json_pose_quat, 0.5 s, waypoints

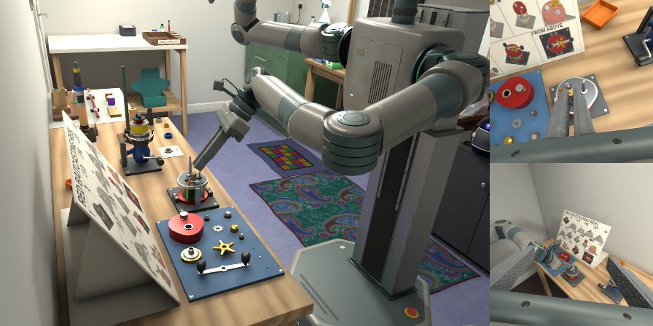R 458 -267 497, 62 66 -42, 65 -73 -20, 128. L 649 -11 105, 59 -10 -80, -18 -98 0, 7. Base. Camera 952 870 575, -40 -80 -45, -91 42 5
{"right": {"position": [0.458, -0.267, 0.497], "rotation": [0.269, -0.805, -0.247, -0.468], "gripper": 0.128}, "left": {"position": [0.649, -0.011, 0.105], "rotation": [0.026, 0.945, -0.084, 0.314], "gripper": 0.007}, "base": [0.000, 0.000, 0.000]}

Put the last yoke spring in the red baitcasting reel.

{"right": {"rotation": [0.268, -0.805, -0.247, -0.468]}, "left": {"position": [0.649, -0.011, 0.092]}}
